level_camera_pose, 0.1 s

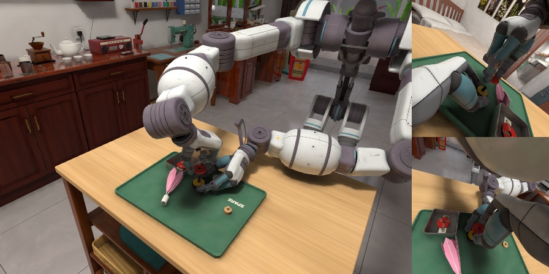R 0 463 627, -7 98 16, 87 -2 50, 20, tips 23 29 153, 23 83 154, 9 56 78. L 5 529 633, -89 45 -11, -12 1 99, 20, tips 25 -29 153, 24 -84 155, 9 -56 78. Camera 548, 2 50 87, 100 -3 0
R500616407493598516587498550020t500500500i500500500m500500500 L501632408411545489488501599020t500500500i500500500m500500500

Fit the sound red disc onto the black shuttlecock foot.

R499620408493598517586497551005t507547481i509456480 L501634408412546490488500599005t503452480i508547478
